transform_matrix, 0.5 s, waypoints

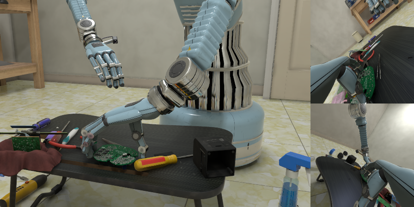R 540 -75 396, -5 20 -98, 50 85 14, 108, tips 16 23 126, 25 155 127, 7 155 127, -11 156 122, -28 156 103. L 738 132 281, 2 0 -100, -41 91 -1, 105, tips 16 -29 126, 25 -150 127, 6 -151 128, -11 -145 122, -28 -148 106. Camera 1192 593 561, -77 -59 -25, -61 79 0
right matrix: -0.862 0.505 -0.051 0.540 0.487 0.851 0.197 -0.075 0.143 0.145 -0.979 0.396; gripper: 0.108; thumb: 0.016 0.023 0.126; index: 0.025 0.155 0.127; middle: 0.007 0.155 0.127; ring: -0.011 0.156 0.122; little: -0.028 0.156 0.103
left matrix: -0.910 -0.415 0.022 0.738 -0.415 0.910 -0.003 0.132 -0.019 -0.012 -1.000 0.281; gripper: 0.105; thumb: 0.016 -0.029 0.126; index: 0.025 -0.150 0.127; middle: 0.006 -0.151 0.128; ring: -0.011 -0.145 0.122; little: -0.028 -0.148 0.106

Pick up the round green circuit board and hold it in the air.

left matrix: -0.934 -0.358 0.019 0.685 -0.358 0.934 -0.011 0.141 -0.014 -0.017 -1.000 0.333; gripper: 0.090; thumb: 0.016 -0.032 0.127; index: 0.024 -0.147 0.129; middle: 0.006 -0.149 0.128; ring: -0.011 -0.146 0.122
